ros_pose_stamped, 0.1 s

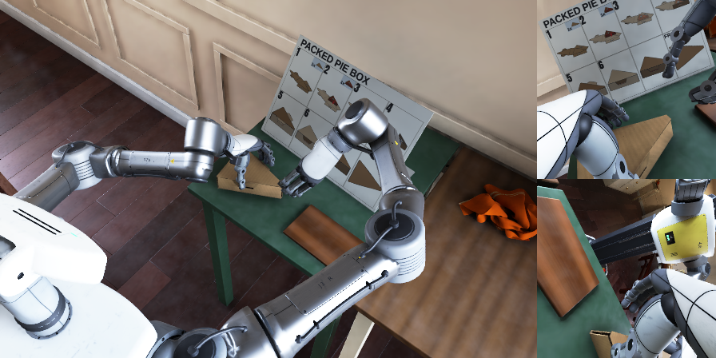R 634 -179 108, 11 53 -84, -99 17 -2, 56, tips 13 15 134, 25 86 136, 6 87 135, -11 87 131. L 647 -58 57, -5 -24 -97, -97 24 -1, 89, tips 10 2 134, 25 -104 136, 6 -104 135, -11 -105 131. Camera -55 -399 1060, 55 24 -80, 42 -91 1
right_pose: {position: {x: 0.6345, y: -0.1786, z: 0.1078}, orientation: {x: -0.620, y: 0.733, z: 0.173, w: 0.220}}
right_gripper: {position: 0.0556}
right_thumb: {thumb_x: 0.0127, thumb_y: 0.0148, thumb_z: 0.1339}
right_index: {index_x: 0.0249, index_y: 0.0864, index_z: 0.1357}
right_middle: {middle_x: 0.0063, middle_y: 0.0868, middle_z: 0.1354}
right_ring: {ring_x: -0.0113, ring_y: 0.0875, ring_z: 0.1313}
left_pose: {position: {x: 0.6466, y: -0.0580, z: 0.0572}, orientation: {x: 0.613, y: -0.780, z: 0.080, w: 0.093}}
left_gripper: {position: 0.0894}
left_thumb: {thumb_x: 0.0100, thumb_y: 0.0019, thumb_z: 0.1339}
left_index: {index_x: 0.0249, index_y: -0.1037, index_z: 0.1356}
left_middle: {middle_x: 0.0064, middle_y: -0.1037, middle_z: 0.1353}
left_ring: {ring_x: -0.0112, ring_y: -0.1046, ring_z: 0.1313}

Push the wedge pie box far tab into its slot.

right_pose: {position: {x: 0.6345, y: -0.1784, z: 0.1079}, orientation: {x: -0.620, y: 0.733, z: 0.173, w: 0.219}}
right_gripper: {position: 0.0560}
right_thumb: {thumb_x: 0.0124, thumb_y: 0.0150, thumb_z: 0.1339}
right_index: {index_x: 0.0249, index_y: 0.0869, index_z: 0.1358}
right_middle: {middle_x: 0.0063, middle_y: 0.0869, middle_z: 0.1354}
right_ring: {ring_x: -0.0114, ring_y: 0.0873, ring_z: 0.1313}
left_pose: {position: {x: 0.6464, y: -0.0570, z: 0.0530}, orientation: {x: 0.613, y: -0.780, z: 0.079, w: 0.094}}
left_gripper: {position: 0.0804}
left_thumb: {thumb_x: 0.0110, thumb_y: -0.0042, thumb_z: 0.1339}
left_index: {index_x: 0.0248, index_y: -0.0976, index_z: 0.1356}
left_middle: {middle_x: 0.0064, middle_y: -0.0971, middle_z: 0.1353}
left_ring: {ring_x: -0.0117, ring_y: -0.1053, ring_z: 0.1314}
